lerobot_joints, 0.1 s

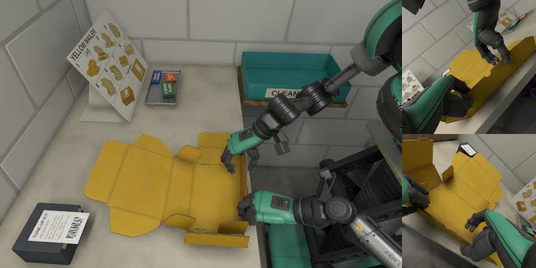R joints 32 13 -46 113 6 -101 48, 439 -11 68, -13 -1 -99, 99 0 -13, 36, tips 15 21 124, 24 72 125, 6 72 125, -10 40 66, -22 40 59. L joints 11 59 -43 134 -3 -49 59, 424 131 52, 33 -11 -94, -90 27 -35, 0, tips 16 -49 120, 22 -62 124, 5 -58 124, -10 -43 56, -22 -42 51. Torso joints 253. Base. Camera 545 483 670, 2 -72 -69, -100 -4 2
{"right_j1.pos": 31.7, "right_j2.pos": 12.7, "right_j3.pos": -45.7, "right_j4.pos": 112.7, "right_j5.pos": 5.5, "right_j6.pos": -101.0, "right_j7.pos": 47.6, "right_grip.pos": 37, "right_thumb_x.pos": 14.9, "right_thumb_y.pos": 21.5, "right_thumb_z.pos": 124.3, "right_index_x.pos": 24.0, "right_index_y.pos": 72.3, "right_index_z.pos": 125.1, "right_middle_x.pos": 6.3, "right_middle_y.pos": 72.4, "right_middle_z.pos": 125.2, "right_ring_x.pos": -9.6, "right_ring_y.pos": 39.8, "right_ring_z.pos": 66.0, "right_little_x.pos": -21.6, "right_little_y.pos": 39.5, "right_little_z.pos": 59.2, "left_j1.pos": 11.2, "left_j2.pos": 58.8, "left_j3.pos": -42.6, "left_j4.pos": 133.6, "left_j5.pos": -3.1, "left_j6.pos": -49.3, "left_j7.pos": 58.9, "left_grip.pos": 0, "left_thumb_x.pos": 15.6, "left_thumb_y.pos": -49.5, "left_thumb_z.pos": 120.5, "left_index_x.pos": 21.7, "left_index_y.pos": -62.5, "left_index_z.pos": 124.4, "left_middle_x.pos": 5.2, "left_middle_y.pos": -58.0, "left_middle_z.pos": 123.7, "left_ring_x.pos": -10.1, "left_ring_y.pos": -42.6, "left_ring_z.pos": 55.7, "left_little_x.pos": -22.0, "left_little_y.pos": -42.0, "left_little_z.pos": 50.6, "t1.pos": 253.3, "forward.pos": 0.0, "left.pos": 0.0, "turn_left.pos": 0.0}

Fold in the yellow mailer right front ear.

{"right_j1.pos": 31.8, "right_j2.pos": 16.1, "right_j3.pos": -43.3, "right_j4.pos": 118.0, "right_j5.pos": 9.4, "right_j6.pos": -100.0, "right_j7.pos": 42.6, "right_grip.pos": 57, "right_thumb_x.pos": 15.0, "right_thumb_y.pos": 12.0, "right_thumb_z.pos": 124.2, "right_index_x.pos": 24.0, "right_index_y.pos": 81.3, "right_index_z.pos": 125.1, "right_middle_x.pos": 6.3, "right_middle_y.pos": 81.4, "right_middle_z.pos": 125.2, "right_ring_x.pos": -9.6, "right_ring_y.pos": 39.9, "right_ring_z.pos": 66.2, "right_little_x.pos": -21.3, "right_little_y.pos": 39.6, "right_little_z.pos": 58.7, "left_j1.pos": 11.4, "left_j2.pos": 58.1, "left_j3.pos": -43.3, "left_j4.pos": 132.5, "left_j5.pos": -2.7, "left_j6.pos": -49.2, "left_j7.pos": 58.4, "left_grip.pos": 0, "left_thumb_x.pos": 10.7, "left_thumb_y.pos": -73.5, "left_thumb_z.pos": 105.5, "left_index_x.pos": 20.3, "left_index_y.pos": -43.3, "left_index_z.pos": 117.2, "left_middle_x.pos": 4.9, "left_middle_y.pos": -40.6, "left_middle_z.pos": 114.1, "left_ring_x.pos": -10.2, "left_ring_y.pos": -42.8, "left_ring_z.pos": 55.4, "left_little_x.pos": -21.7, "left_little_y.pos": -42.0, "left_little_z.pos": 50.5, "t1.pos": 253.0, "forward.pos": 0.0, "left.pos": -0.1, "turn_left.pos": 0.0}
